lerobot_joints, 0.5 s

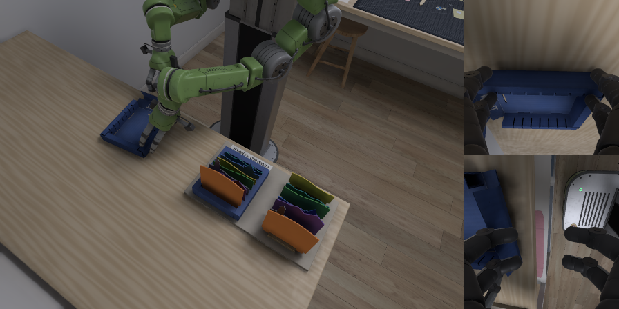R joints -9 -62 53 117 142 122 -35, 280 -151 871, 16 9 -98, -98 -4 -17, 48, tips 19 -32 130, 18 32 131, -18 31 130, -18 -32 130. L joints -24 -23 65 62 160 114 -2, 437 -49 861, 5 -36 -93, 99 14 0, 116, tips 18 66 147, 18 -66 147, -18 -66 147, -18 66 146. Torso joints 722. Base. Camera 811 417 1574, -50 -26 -82, -54 84 6
{"right_j1.pos": -8.8, "right_j2.pos": -61.6, "right_j3.pos": 52.6, "right_j4.pos": 117.4, "right_j5.pos": 141.6, "right_j6.pos": 121.8, "right_j7.pos": -35.3, "right_grip.pos": 38, "right_thumb_x.pos": 18.8, "right_thumb_y.pos": -31.9, "right_thumb_z.pos": 130.4, "right_index_x.pos": 18.4, "right_index_y.pos": 31.8, "right_index_z.pos": 130.7, "right_middle_x.pos": -18.4, "right_middle_y.pos": 31.3, "right_middle_z.pos": 130.3, "right_ring_x.pos": -18.4, "right_ring_y.pos": -31.9, "right_ring_z.pos": 130.5, "left_j1.pos": -24.4, "left_j2.pos": -22.6, "left_j3.pos": 65.2, "left_j4.pos": 62.1, "left_j5.pos": 160.4, "left_j6.pos": 113.7, "left_j7.pos": -2.2, "left_grip.pos": 92, "left_thumb_x.pos": 18.5, "left_thumb_y.pos": 65.5, "left_thumb_z.pos": 147.0, "left_index_x.pos": 18.4, "left_index_y.pos": -66.3, "left_index_z.pos": 146.6, "left_middle_x.pos": -18.4, "left_middle_y.pos": -65.8, "left_middle_z.pos": 146.8, "left_ring_x.pos": -18.4, "left_ring_y.pos": 65.8, "left_ring_z.pos": 146.3, "t1.pos": 721.8, "forward.pos": 0.0, "left.pos": 0.0, "turn_left.pos": 0.0}

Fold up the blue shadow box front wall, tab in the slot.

{"right_j1.pos": -9.9, "right_j2.pos": -54.9, "right_j3.pos": 50.2, "right_j4.pos": 112.4, "right_j5.pos": 142.8, "right_j6.pos": 118.1, "right_j7.pos": -31.3, "right_grip.pos": 38, "right_thumb_x.pos": 18.9, "right_thumb_y.pos": -31.9, "right_thumb_z.pos": 130.3, "right_index_x.pos": 18.4, "right_index_y.pos": 31.9, "right_index_z.pos": 130.6, "right_middle_x.pos": -18.4, "right_middle_y.pos": 31.0, "right_middle_z.pos": 130.3, "right_ring_x.pos": -18.4, "right_ring_y.pos": -31.6, "right_ring_z.pos": 130.6, "left_j1.pos": -25.1, "left_j2.pos": -22.5, "left_j3.pos": 64.1, "left_j4.pos": 61.5, "left_j5.pos": 159.9, "left_j6.pos": 112.4, "left_j7.pos": -1.3, "left_grip.pos": 92, "left_thumb_x.pos": 18.5, "left_thumb_y.pos": 65.9, "left_thumb_z.pos": 147.2, "left_index_x.pos": 18.4, "left_index_y.pos": -65.7, "left_index_z.pos": 147.2, "left_middle_x.pos": -18.4, "left_middle_y.pos": -52.9, "left_middle_z.pos": 150.0, "left_ring_x.pos": -18.4, "left_ring_y.pos": 52.8, "left_ring_z.pos": 149.7, "t1.pos": 721.0, "forward.pos": -0.2, "left.pos": 0.0, "turn_left.pos": 0.0}
